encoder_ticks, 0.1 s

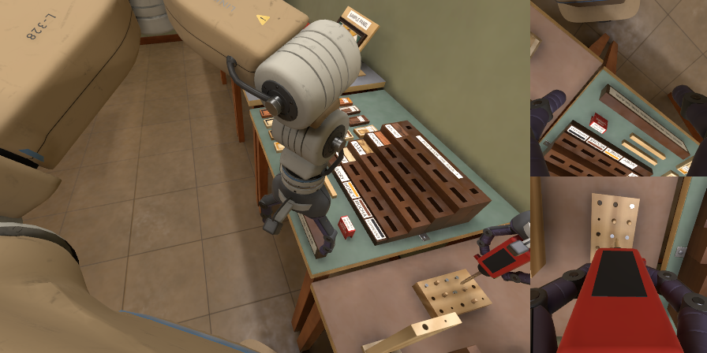R joints 98 13 -128 57 -60 26 90, 513 -249 211, 3 3 -100, 66 75 4, 34, tips 0 -27 145, 0 24 146. L joints 114 12 -108 116 -67 14 103, 316 117 297, 0 -1 -100, 2 100 -1, 101, tips 0 59 146, 0 -59 146. Torso joints 627. Base. Camera 86 40 715, 57 35 -74, 52 -86 0
3166,2194,590,2696,1370,2338,3076,34,0,-27,145,0,24,146,3340,2183,814,3373,1281,2209,3214,101,0,59,146,0,-59,146,627,0,0,2048

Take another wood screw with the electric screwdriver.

3119,2183,580,2627,1388,2350,3074,19,0,12,126,0,-28,108,3339,2183,814,3373,1281,2209,3215,102,0,59,146,0,-59,147,627,0,0,2048
